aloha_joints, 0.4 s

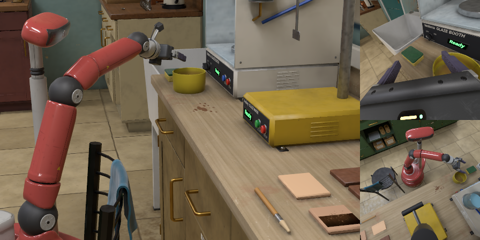R joints -77 15 11 65 8 34 -15, 80 670 989, -7 92 -39, 99 10 5, 106. Torso joints 186. Camera 1320 -1102 1436, -53 79 -30, 83 56 -1
[-1.348, 0.254, 0.201, 1.142, 0.136, 0.587, -0.257, 0.97, 0.186]

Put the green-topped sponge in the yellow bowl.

[-1.392, 0.550, 0.286, 0.753, 0.152, 0.749, -0.381, 0.97, 0.186]
